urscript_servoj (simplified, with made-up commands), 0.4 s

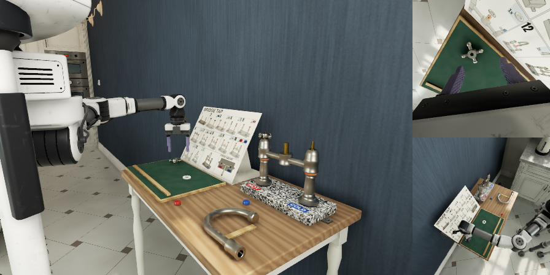R joints -49 96 91 68 84 92 131, 852 165 81, -1 -1 -100, 51 -86 1, 74. Torso joints 536. Base. Camera -14 -577 372, 81 55 -20, 56 -83 -1
servoj([-0.8573, 1.6690, 1.5806, 1.1786, 1.4622, 1.6036, 2.2847])
rq_move(84)
set_torso([0.536])
set_base([0.000, 0.000, 0.0000])

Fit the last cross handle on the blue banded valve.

servoj([-0.8649, 1.6431, 1.6001, 1.1280, 1.4787, 1.5796, 2.2926])
